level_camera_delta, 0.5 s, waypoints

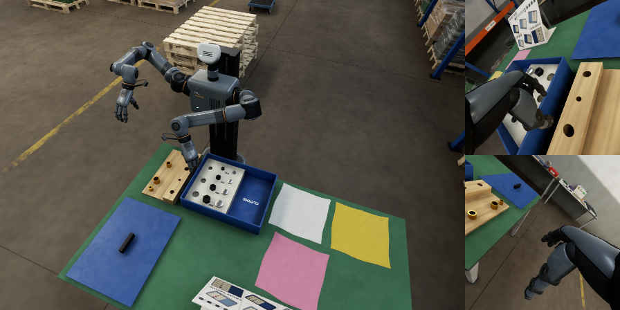R -542 926 1091, 0 100 0, -38 0 -92, 96, tips 17 -13 122, 29 106 123, 6 107 125, -18 107 121. L -190 1022 806, 1 100 0, -53 0 85, 27, tips 16 -16 123, 26 -76 125, 6 -44 75, -13 -40 66. Base. Camera 1985, 2 76 65, 100 -3 0

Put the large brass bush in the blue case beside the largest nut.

R500500500500500500500 L333513467499529500501t500500500i500500500m500500500r500500500 B500500500
